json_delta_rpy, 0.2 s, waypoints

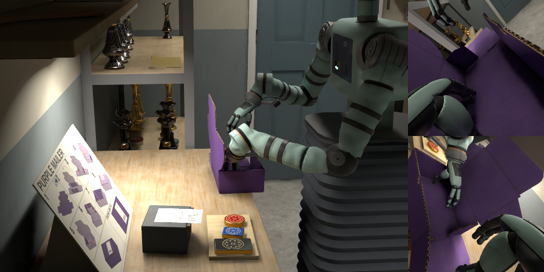R 379 -159 910, 14 0 -99, 83 55 12, 47, tips 13 10 104, 18 70 105, 4 69 105. L 438 45 812, 7 -1 -100, -33 94 -3, 81, tips 13 11 102, 18 -89 104, 3 -90 105. Base. Camera 615 1579 1452, -6 -95 -30, -100 6 0

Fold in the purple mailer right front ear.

{"right": {"position": {"x": -14.4, "y": -45.6, "z": -12.1}, "rotation": {"roll": -3.0, "pitch": -5.2, "yaw": 11.6}, "grip": 0.62, "thumb": {"thumb_x": 0.0, "thumb_y": -2.0, "thumb_z": 0.0}, "index": {"index_x": -0.3, "index_y": 1.1, "index_z": -0.1}, "middle": {"middle_x": 0.0, "middle_y": 1.1, "middle_z": 0.0}}, "left": {"position": {"x": -2.1, "y": 0.8, "z": -12.6}, "rotation": {"roll": 0.5, "pitch": 0.7, "yaw": -0.7}, "grip": 0.91, "thumb": {"thumb_x": -0.9, "thumb_y": -5.4, "thumb_z": 1.1}, "index": {"index_x": 0.0, "index_y": 0.0, "index_z": 0.3}, "middle": {"middle_x": 3.1, "middle_y": 7.6, "middle_z": 2.0}}}
